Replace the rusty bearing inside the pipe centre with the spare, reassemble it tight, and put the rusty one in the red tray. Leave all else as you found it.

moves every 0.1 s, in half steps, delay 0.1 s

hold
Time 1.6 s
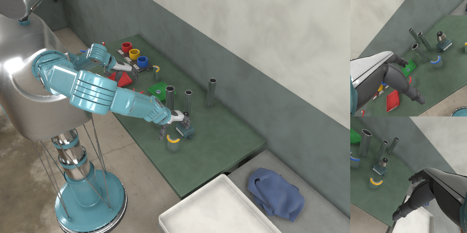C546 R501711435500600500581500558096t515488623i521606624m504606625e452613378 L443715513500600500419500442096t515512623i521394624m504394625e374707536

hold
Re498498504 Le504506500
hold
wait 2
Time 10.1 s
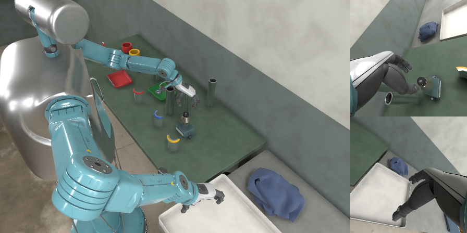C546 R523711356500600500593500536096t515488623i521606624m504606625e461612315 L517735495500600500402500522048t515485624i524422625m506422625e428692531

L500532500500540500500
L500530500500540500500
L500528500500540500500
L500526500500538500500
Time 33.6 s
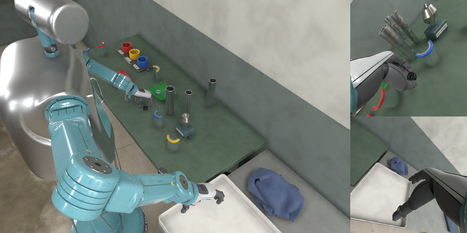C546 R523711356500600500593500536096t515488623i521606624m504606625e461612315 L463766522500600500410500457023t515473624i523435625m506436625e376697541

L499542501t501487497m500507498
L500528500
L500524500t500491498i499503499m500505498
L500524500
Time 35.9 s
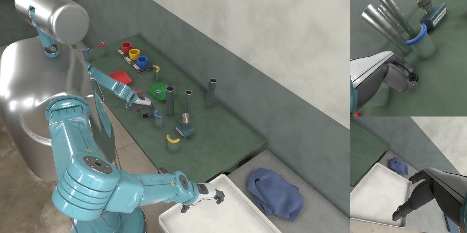C546 R523711357500600500593500536096t515488623i521606624m504606625e461612315 L462774523500600500410500456030t514477624i524432625m506432625e376699538

L515404481t501517500i500482500m500482500
L524402473t500514500i500486500m501486500
L535408461
L545418452
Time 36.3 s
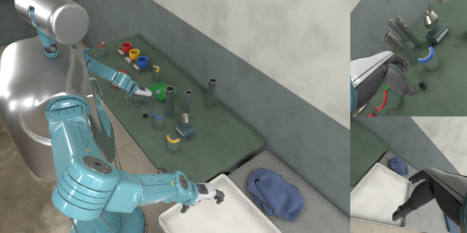C546 R523711357500600500593500536096t515488623i521606624m504606625e461612315 L465756519501600500410501456063t515492624i524414626m506415626e378696542

L560432444500502500500
L571444442500506500500m500499500
L581458444499512501500
L588470448500520500500e595504471
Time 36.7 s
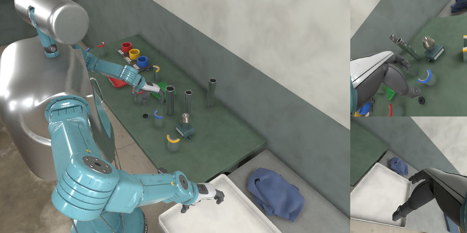C546 R523711356500600500593500536096t515488623i521606624m504606625e461612315 L477741508500600500410500457070t515496624i524411626m507411626e393702537

L593482454500524500500
L600492462500526500500
L604504472500526500500
L600514480499524499500
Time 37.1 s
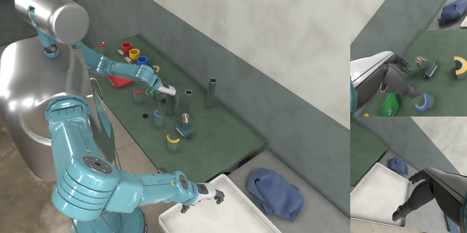C546 R523711357500600500593500536096t515488623i521606624m504606625e461612315 L497737498499600500404499473070t515496624i524411626m507411626e413701530

L583524488499520499500
L561532496500516497500
L533542500500510497500
L510552502
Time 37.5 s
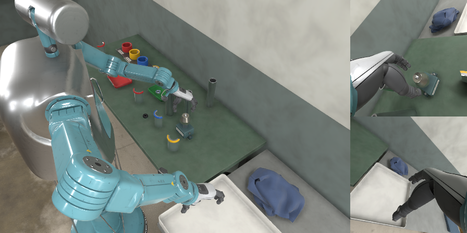C546 R524711356500600500593500536096t515488623i521606624m504606625e461612315 L515741495499600500401499488070t515496624i524411626m507411626e426698524

L499556501
L497554500
L499544501
L499532501
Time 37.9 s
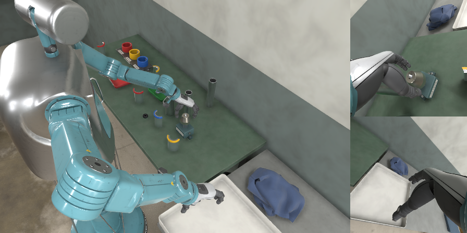C546 R523711356500600500593500536096t515488623i521606624m504606625e461612315 L517752495500600500401500490070t515496624i524411626m507411626e425700521

L500520500
L500512500
hold
L500502500
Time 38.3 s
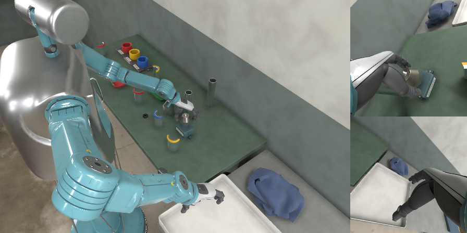C546 R523711356500600500593500536096t515488623i521606624m504606625e461612315 L517757495500600500401500490070t515496624i524411626m507411626e425701520

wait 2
Lt500497500i500502500m500503500
L501502501t500494500i500504500m500505500
Li500504500
Lt500495500i500504500m500505500
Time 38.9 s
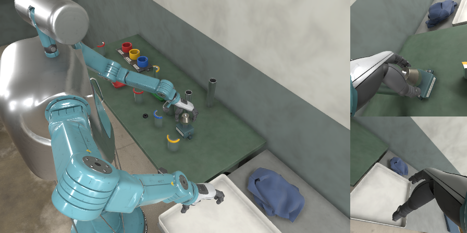C546 R523711356500600500593500536096t515488623i521606624m504606625e461612315 L517758495500600500401500490064t515493624i524414626m507414626e425701520

Lt500495500i500505500m500505500
Lt500495500m500505500
Lt500496500i500505500m500505500
Lt500501500i500505500m500505500
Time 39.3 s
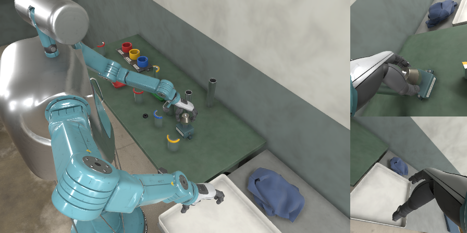C546 R523711356500600500593500536096t515488623i521606624m504606625e461612315 L517758495500600500401500490053t515488624i524419626m507420626e425701520

Li500505500m500506500
Lt500499500i500501500m500501500
Lt501486498i500504499m500505498
Lt502473496i499509499m499510497
Lt503466492i499514497m499514495
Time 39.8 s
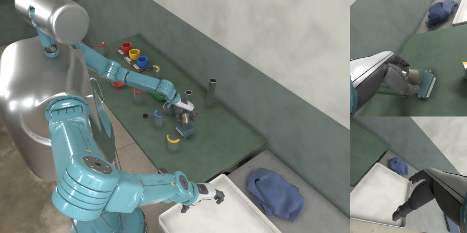C546 R523711356500600500593500536096t515488623i521606624m504606625e461612315 L517758495500600500401500490049t515487624i524422625m507423625e425701520

L500498500t502469493
L500486500t502468492i498518497m500517495
L500472500e504490513
L501462499
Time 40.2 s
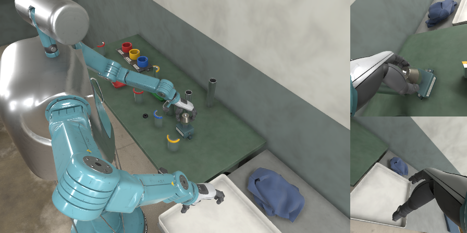C546 R524712357500600500593500536096t515488623i521606624m504606625e461612315 L517756496500600500401500489047t515485624i524422626m506423625e425701521

L500458497
L500454497
L501454499
L500458500
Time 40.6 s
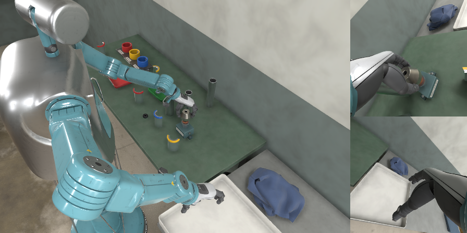C546 R524711357500600500593500536096t515488623i521606624m504606625e461612315 L517749495500600500401500489047t515485624i524423626m506423625e425699522

L500460500
L499464499
L496470498
L481480493500498500500
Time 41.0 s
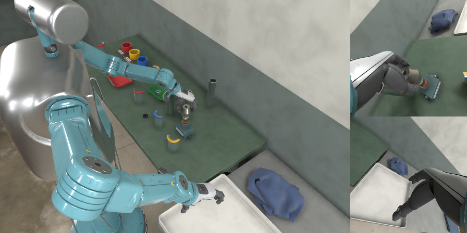C546 R523711356500600500593500536096t515488623i521606624m504606625e461612315 L517741495500600500401500490047t515485624i524423626m506424625e426698524

L460490488500496500500
L437506481500494500500
L421520474500492500500
L414532472500492503500e440528505
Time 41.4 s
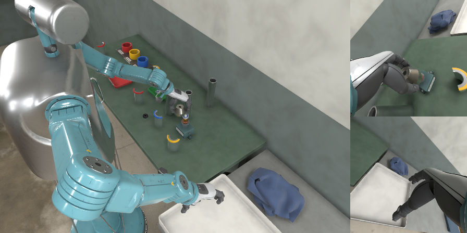C546 R524711357500600500593500536096t515488623i521606624m504606625e461612315 L504741491501600500401501485047t515485624i524423626m506424625e418702526

L415538471500494503500e440524502
L418546471500492500500e438524496
L419552473500492500500
L424558474500492500500
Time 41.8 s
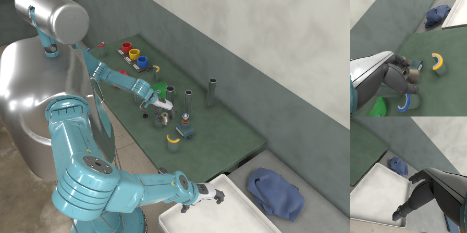C546 R524711357500600500593500536096t515488623i521606624m504606625e461612315 L489750486501600500402500480047t515485624i524423626m506424625e407706526

L431562476500492500500
L442570480501494501500
L454574485500494503500
L469566490499494501500
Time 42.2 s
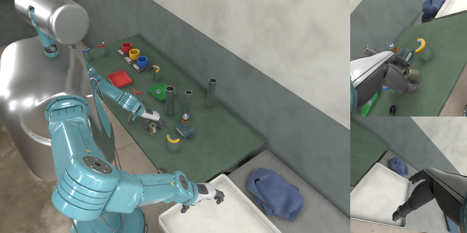C546 R523711356500600500593500536096t515488623i521606624m504606625e461612315 L474766481500600500403500474047t515485624i524423626m506424625e393711521

L482554495500496500500
L493538498e498504491
L499528499e504502496
L503522500e504502496
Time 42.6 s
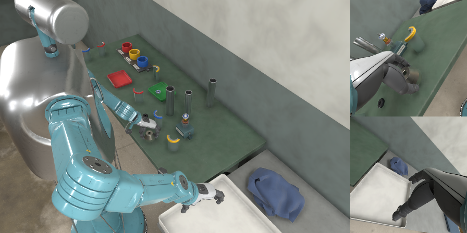C546 R523711356500600500593500536096t515488623i521606624m504606625e461612315 L471775480500600500404500473047t515485624i524423626m506424625e391712519

L500522500e502502493
L499516501e500502494
L500508500e500502497
L500504500e501502499
